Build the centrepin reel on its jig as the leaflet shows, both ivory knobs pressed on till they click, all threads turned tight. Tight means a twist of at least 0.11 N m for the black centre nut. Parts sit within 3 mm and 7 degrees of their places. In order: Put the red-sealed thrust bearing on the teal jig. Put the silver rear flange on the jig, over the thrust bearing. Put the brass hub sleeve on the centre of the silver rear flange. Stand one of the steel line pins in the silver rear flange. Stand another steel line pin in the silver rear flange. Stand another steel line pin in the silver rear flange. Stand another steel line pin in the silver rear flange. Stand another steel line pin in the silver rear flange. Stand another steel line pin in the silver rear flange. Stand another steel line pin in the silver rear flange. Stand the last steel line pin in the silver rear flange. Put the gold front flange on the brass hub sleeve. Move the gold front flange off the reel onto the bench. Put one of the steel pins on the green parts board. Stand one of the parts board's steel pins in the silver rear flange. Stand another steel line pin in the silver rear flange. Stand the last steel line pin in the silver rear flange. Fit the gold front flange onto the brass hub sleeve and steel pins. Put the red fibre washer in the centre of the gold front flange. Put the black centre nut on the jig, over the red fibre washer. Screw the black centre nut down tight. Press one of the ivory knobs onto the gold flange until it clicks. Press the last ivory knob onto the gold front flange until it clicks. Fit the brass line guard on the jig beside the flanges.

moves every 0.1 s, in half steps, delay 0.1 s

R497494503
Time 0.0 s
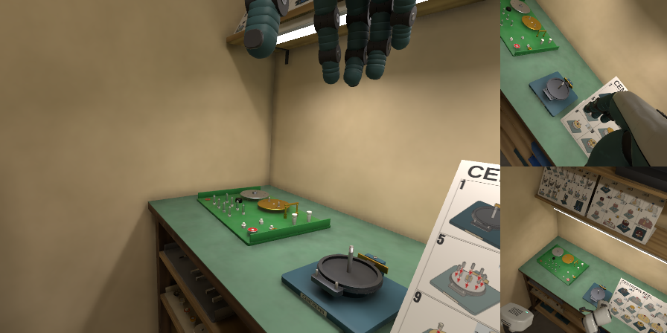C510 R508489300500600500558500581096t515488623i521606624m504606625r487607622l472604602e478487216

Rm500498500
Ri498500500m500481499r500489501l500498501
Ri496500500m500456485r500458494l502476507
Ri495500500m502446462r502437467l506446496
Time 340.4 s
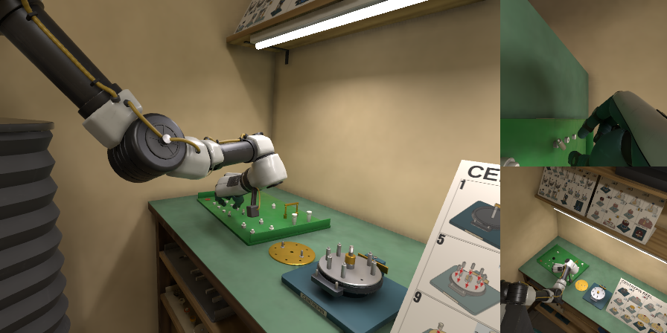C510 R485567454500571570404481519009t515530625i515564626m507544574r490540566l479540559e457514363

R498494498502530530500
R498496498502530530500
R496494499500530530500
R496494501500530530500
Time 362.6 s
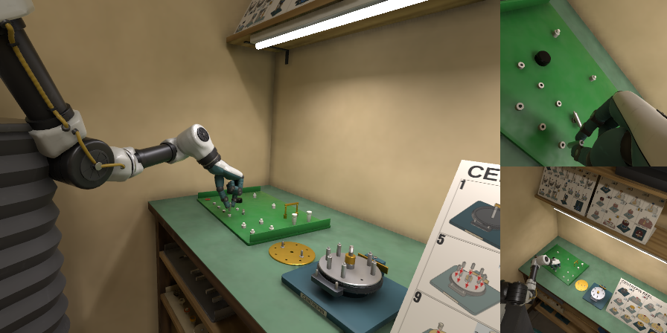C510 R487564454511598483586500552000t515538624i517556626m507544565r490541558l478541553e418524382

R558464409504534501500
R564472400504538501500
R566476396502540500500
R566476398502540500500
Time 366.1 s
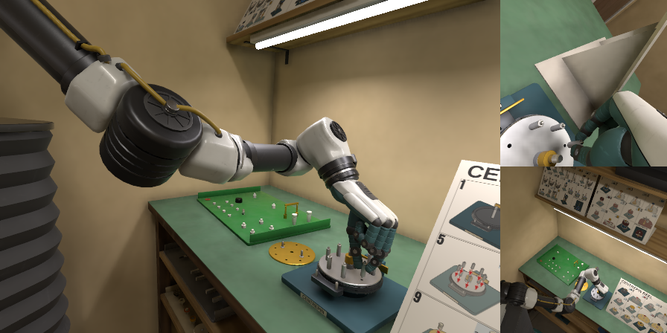C510 R549559359487598485575500434000t516538625i517556626m507545564r490542558l478541552e468506337

hold
hold
hold
hold
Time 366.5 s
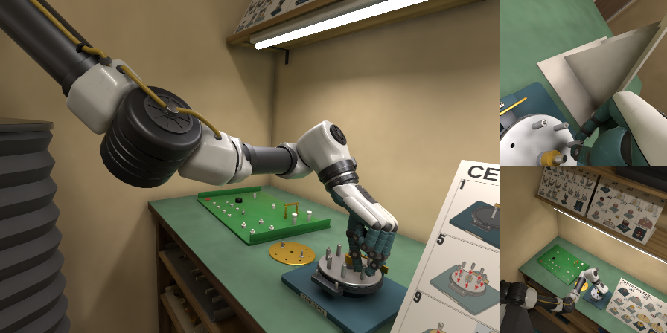C510 R549560359487598485575500434000t516538625i517556626m507545564r490542558l478541552e468506338

R496498499
R496500499
R498502500
R498502500
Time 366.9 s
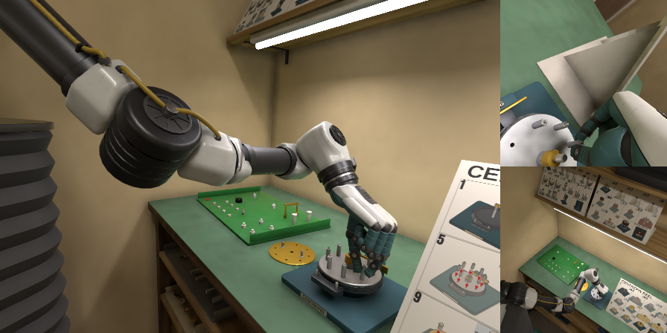C510 R549561359487598485575500434000t516538625i517556626m507545564r490542558l478541552e467507338

R498502500
hold
R498496500
hold
hold
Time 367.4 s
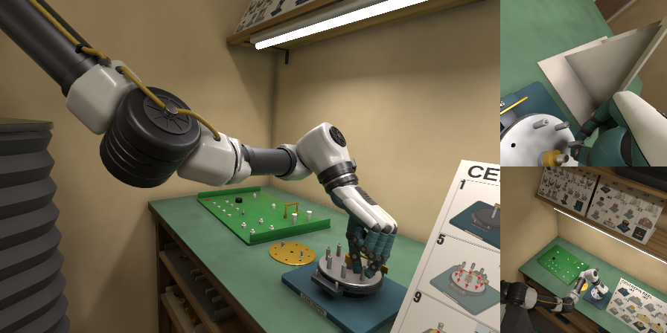C510 R549561359487598485575500434000t516538625i517556626m507545564r490542558l478541552e467507338

hold
hold
hold
Ri500493498
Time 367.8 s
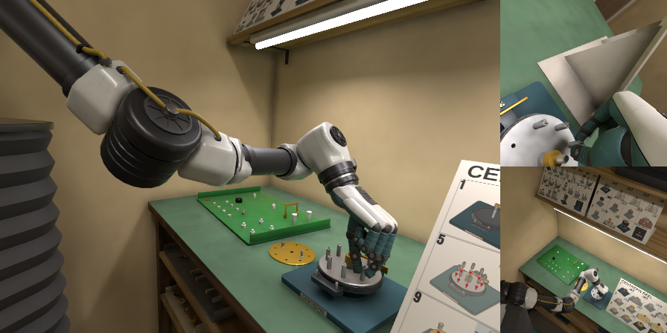C510 R549561359487598485575500434000t516538625i517556626m507545564r490542558l478541552e467507338

Rt501504499i500496499
Rt500499500i501500500
Rt500497500i501502500
Rt500496500i500504500
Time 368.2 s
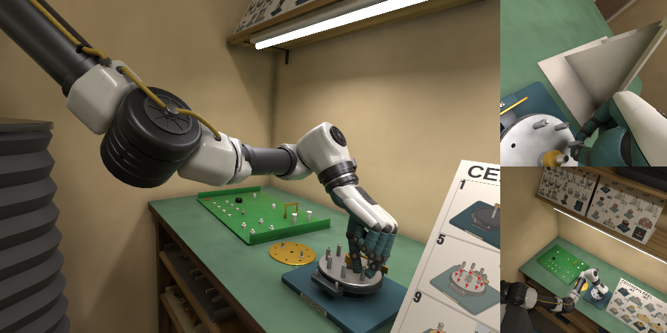C510 R549561359487598485575500434000t516537625i517557626m507545564r490542558l478541552e467507338

Rt500494500i499506500m500500502r500500502l500500502
Rt500496500i499503500r500498503
Rm500498505r500498504l501498503
Ri499500500m500499504r500500502l500499503
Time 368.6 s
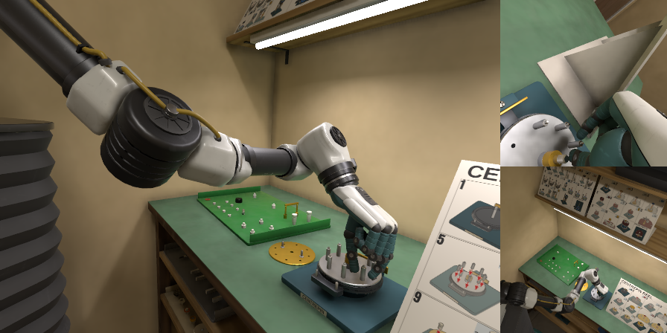C510 R549561359487598485575500434007t515531625i516562626m507545566r490541560l478541554e467507338

Rm500500502r500500502l500500503
Rm500500502r500500502
Rm500500502l500500502
Rr500500502
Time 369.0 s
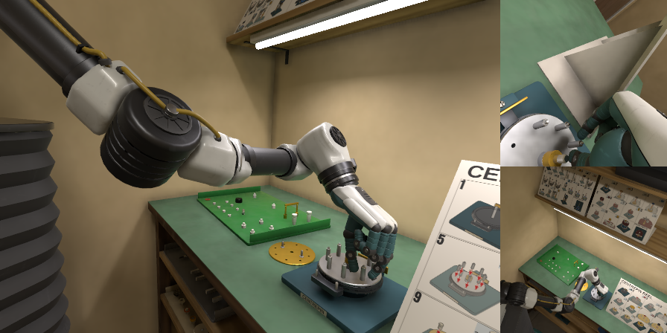C510 R549561359487598485575500434006t515531625i515562626m507543571r490541563l478540558e467507338

Rm500500502r500500502
R496494501m500500502r500500502l501499501
R496484501m500500502
R494468503t500499500i500501500m499500502
R488448516506498499500
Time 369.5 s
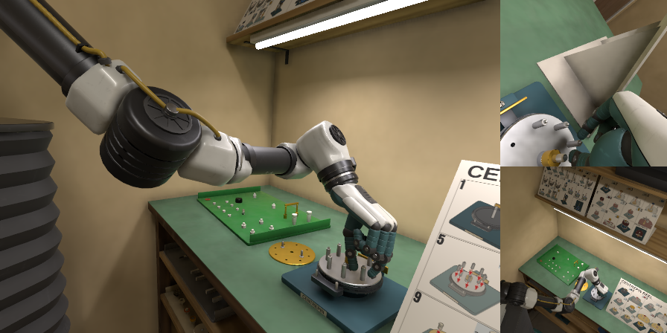C510 R548559360487598485575500434007t515531625i515562626m506543574r490541566l478539559e468506337

R477436536512494500500m500500501
R463450564520486499500
R450472586526482498500
R443496597528480498500
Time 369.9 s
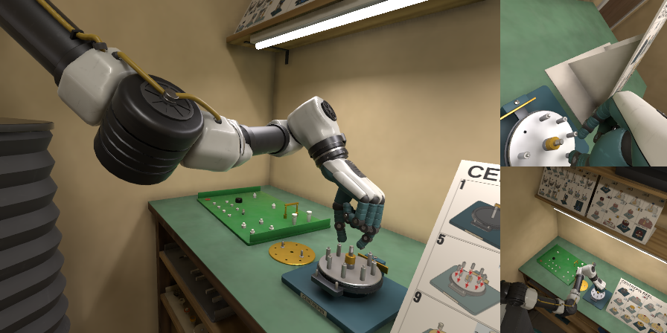C510 R543550371489599496580506441008t515530625i516563626m506543574r490541566l478539559e468504331

R444506601530480498500
R444512601530478498500
R443514599532478495500
R443514599531478493500
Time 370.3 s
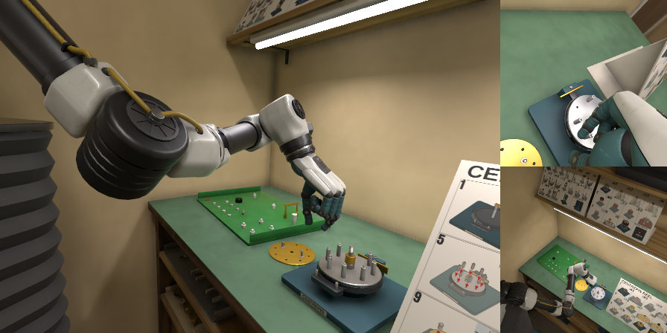C510 R532552391490599514588515455008t515530625i516563626m506543575r490541566l478539559e463510332

R443514599531480493500
R443514599529480492500
R444514601531480491500
R445514599531482490500
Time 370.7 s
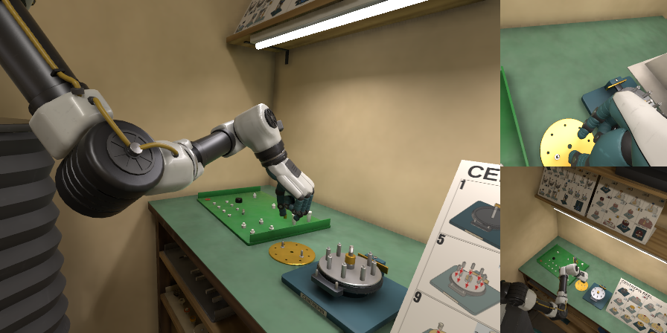C510 R521555411492594532594518471008t515530625i516563626m506543575r490541566l478539559e453519338

R445514599531482488500
R443516599529482488500
R443516599530482486500
R443516599530482486500
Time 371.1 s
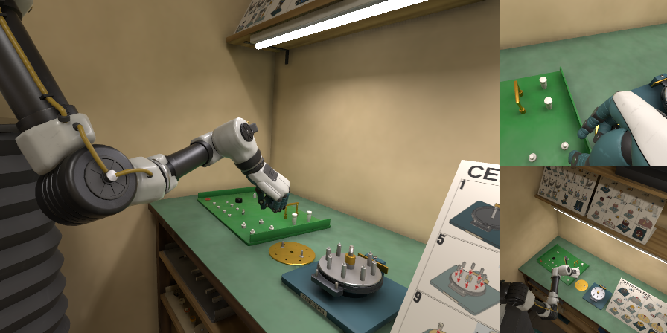C510 R511558431495587549598514486008t515530625i516563626m506543575r490541566l478539559e440526347

R443516597530482486500
R445516597528484484500
R449518592528486484500
R455522579524488486500
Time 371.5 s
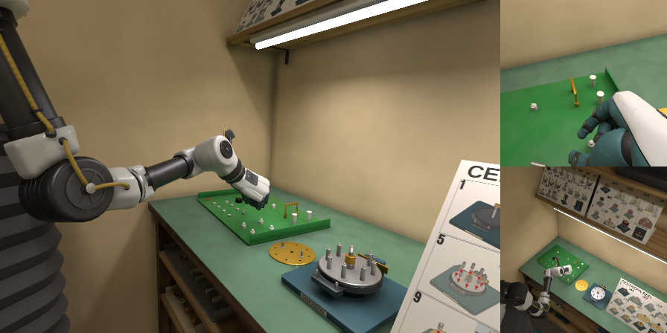C510 R501562450497577564600505498008t515530625i516563626m506543575r490541566l478539559e428529356

R464524562519490489500
R479524535511494492500
R492522513
R498516500
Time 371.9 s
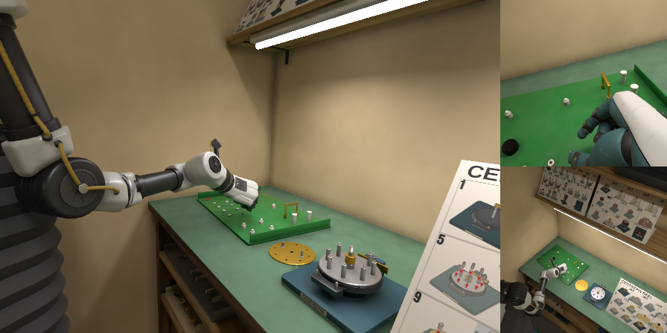C510 R496567459498571570600500504008t515530625i516563626m506543575r490541566l478539559e423530361

R498508498
hold
hold
R498498500
hold
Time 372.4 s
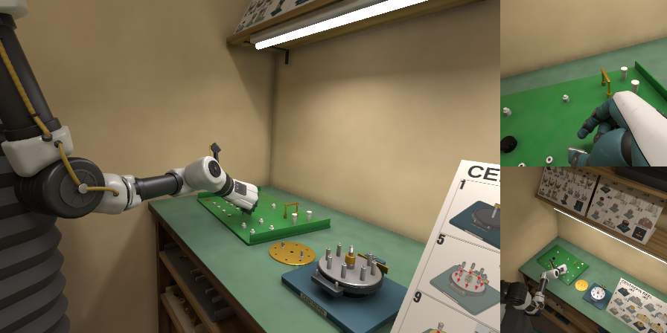C510 R496568459498571570600500503008t515530625i516563626m506543575r490541566l478539559e423530361

hold
R500500500
R500504500500498500500
R500508500
R500508500
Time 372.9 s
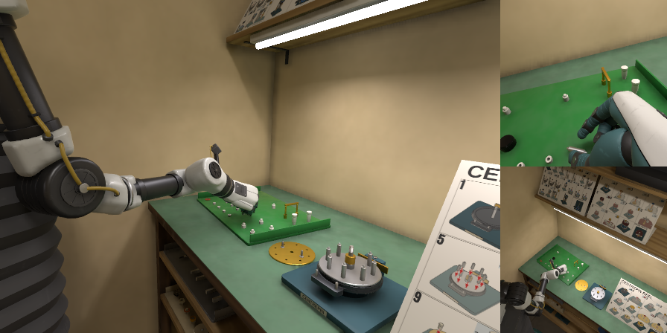C510 R497569459497571570600500504008t515530625i516563626m506543575r490541566l478539559e424530361

R498508500
R498508500
R498508500
R498508500
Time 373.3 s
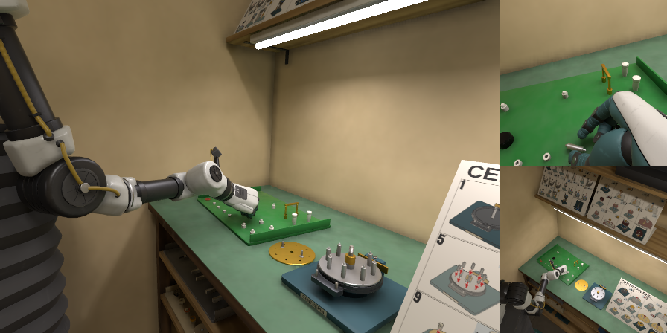C510 R497571459497571570600500504008t515530625i516563626m506543575r490541566l478539559e424529361

R498508500
R498506500
R498504500
hold
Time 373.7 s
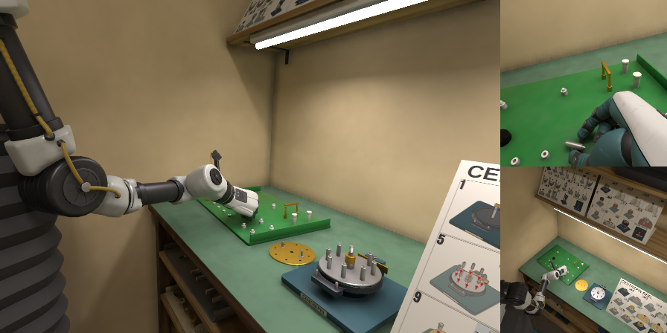C510 R497573459497571570600500504008t515530625i516563626m506543575r490541566l478539559e424529362

R498500500
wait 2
Rt500502500i500498500
Rt500507500i501494500
Ri501493500
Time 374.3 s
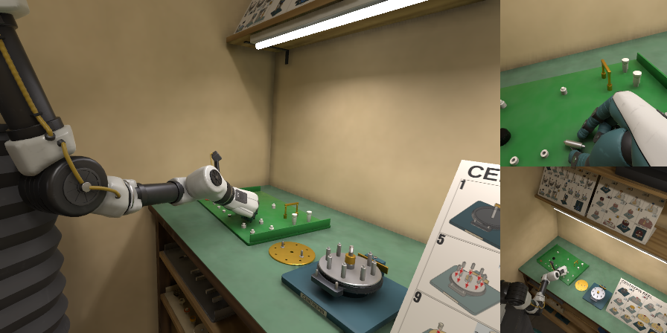C510 R497574459497571570600500504004t516533625i516561626m506543575r490541566l478539559e424529362

Rt499507499i500493499
Rt499506499i500493499
Rt500504499i501496499
R498498498t500508497i501492497m500500497r500500498l501500499
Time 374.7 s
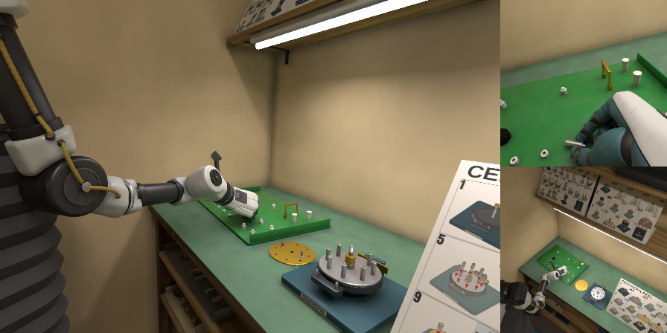C510 R497574459497571570600500504000t515537625i516556626m506543575r490541566l478539559e424529362

Rt501509497r500500497l501500497
Rt500510497i501491497m500500497
Rm500500497r500500497l500500498
Rt500508498i501493498m500500497r500500497l500500498
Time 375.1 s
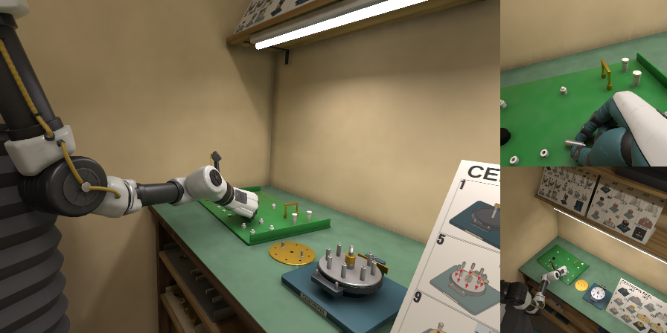C510 R497574459497571570600500504000t515538625i516556626m506544571r490540562l479540556e424529362

Rt500506498i501494498m500500497l500500498
R498496500r500501498l500501498
R498492500r500501499l500501499
R498484500r500501500
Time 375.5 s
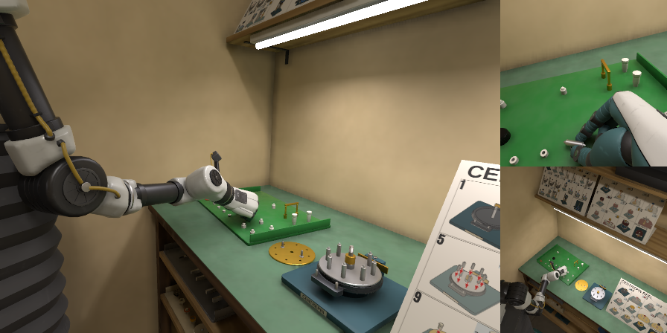C510 R497574459497571570600500504000t515537625i516556626m507544568r490541560l478541554e424529361

R498480500
R498476500
R498474500
R498472500
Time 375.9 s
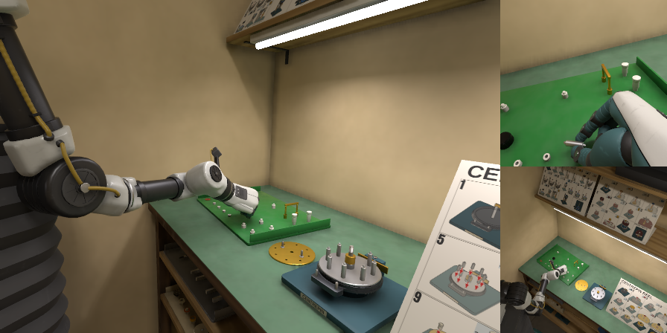C510 R497570459497571570600500504000t515537625i516556626m507544568r490541560l478541554e424529361

R498468500
R498470500
R498478500
hold
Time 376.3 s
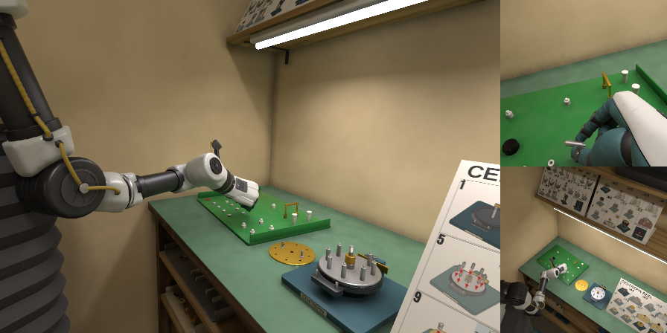C510 R497565459497571570600500504000t515537625i516556626m507544568r490541560l478541554e424530360

hold
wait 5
R498496500497498496500
R496496501493498495500t502506498l501500501
R492494501484498490500
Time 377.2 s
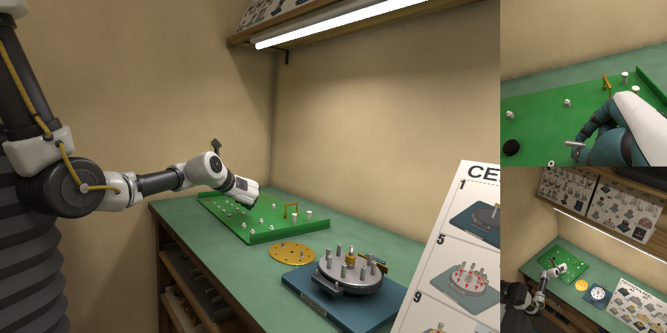C510 R497565459497572569600499505000t515537625i516556626m507544568r490541560l478541554e424530361

R490492501476498487500
R488492504469496482500
R488492504465494481500
R486494502463492481500
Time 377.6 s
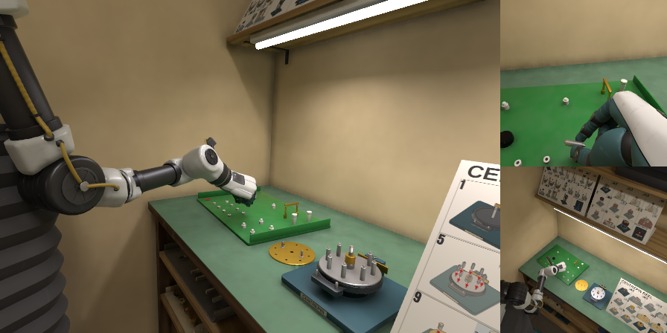C510 R495565459504584554599489509000t516537624i516555626m507544568r490541560l479541555e421529365

R486492502463494481500
R486492502463494481500
R486494504463494483500
R486494504464492485500
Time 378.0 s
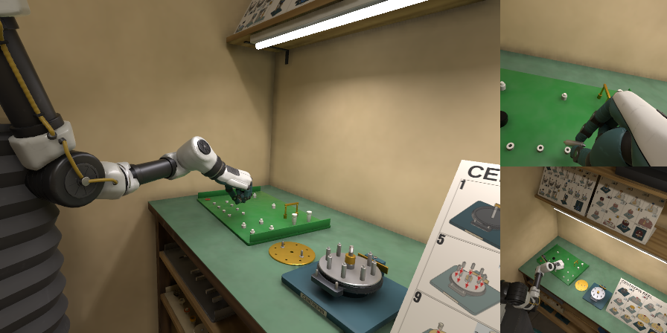C510 R493564459513594532597481517000t516537624i516555626m507544568r490541560l479541555e418528372

R486496504464492485500
R486494502463492483500
R486496502464492485500
R486494504462492485500
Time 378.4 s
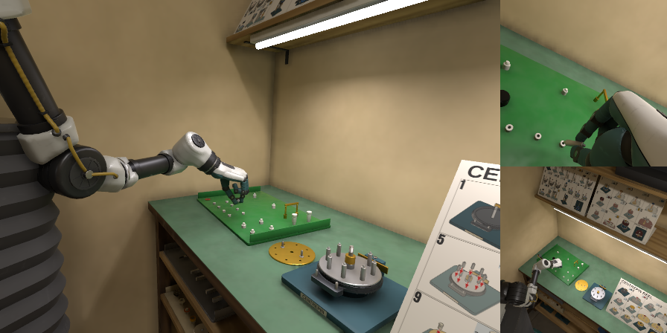C510 R491564458522597509593476528000t516537624i516555626m507544568r490541560l479541555e416525378

R486496504462492487500
R486496504462492487500
R486496502462492487500
R486496502460492488500
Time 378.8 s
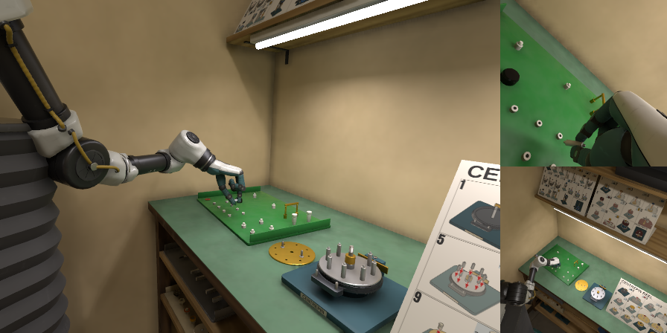C510 R490564458530594486589477539000t516537624i516555626m507544568r490541560l479541555e414522385

R486498502460494490500
R488498502460494490500
R486498502462494491500
R486500502460494492500
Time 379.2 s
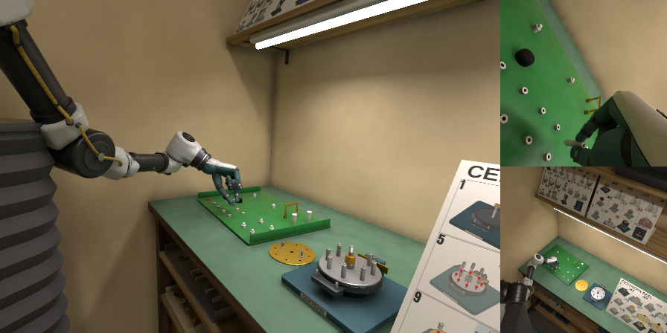C510 R488564458538585463586483548000t516537624i516555626m507544568r490541560l479541555e414518392

R486504502460494492500
R488506502462494491500
R490512501469496494500
R492518501479498497500
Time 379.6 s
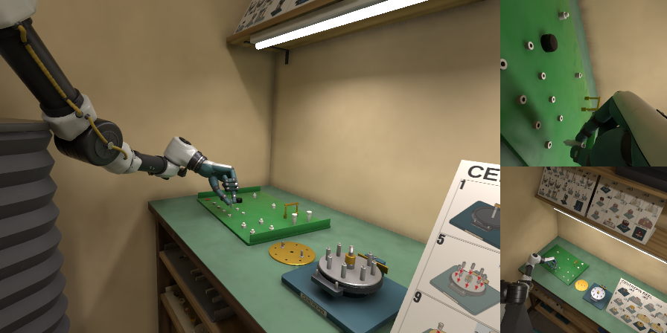C510 R486565457543571445583491554000t516537624i516555626m507544568r490541560l479541555e416513398

R496522499
R496516499
R498504498
hold
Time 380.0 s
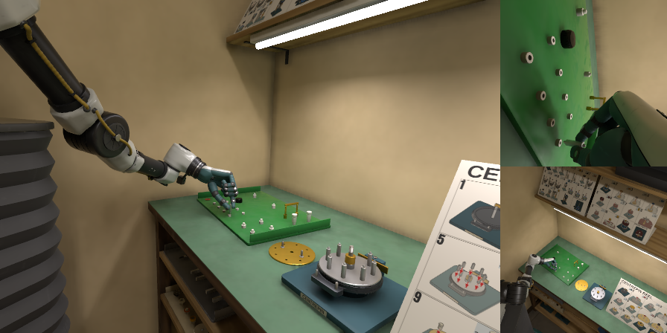C510 R486568457544569442583493555000t516537624i516555626m507544568r490541560l479541555e418511401

hold
hold
R498498498498498500500
R496500499
R496502499
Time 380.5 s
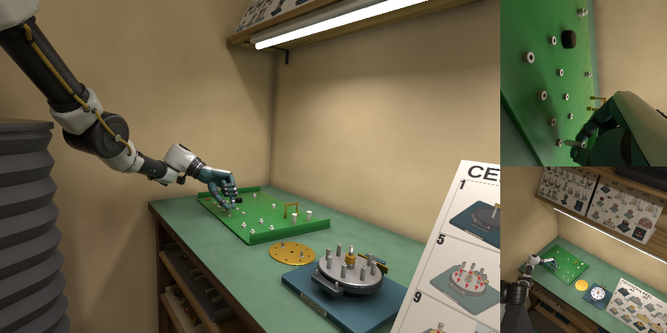C510 R485569457544568442583494556000t516537624i516555626m507544568r490541560l479541555e417511400

R498504498
hold
hold
hold
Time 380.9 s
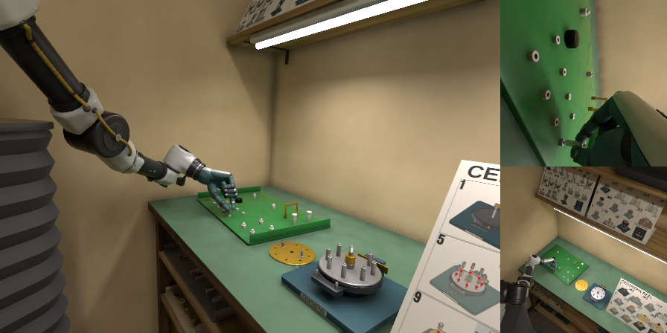C510 R485569457544568442583494556000t515537624i516555626m507544568r490541560l479541555e418511401

R498496498
R498494498
R496494501
R494496503
R494498503
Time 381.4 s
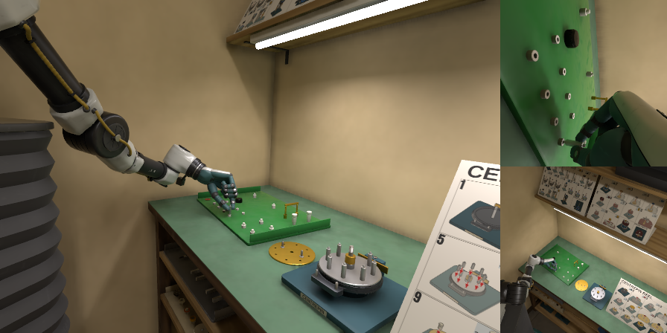C510 R485569457544568442583494556000t516537624i516555626m507544568r490541560l479541555e418511401

R496500501
Rt500506499
R498498498
hold
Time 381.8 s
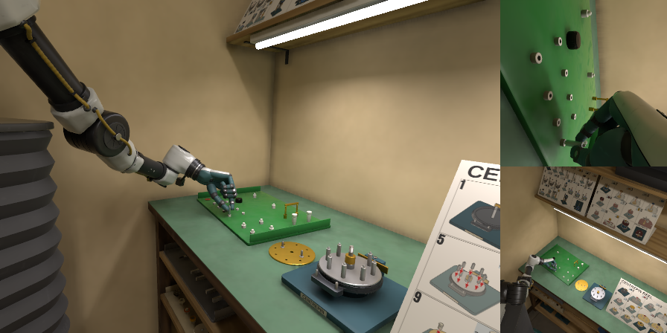C510 R485570458544568442583494556000t515537625i516555626m507544568r490541560l479541555e418510401

hold
hold
hold
hold
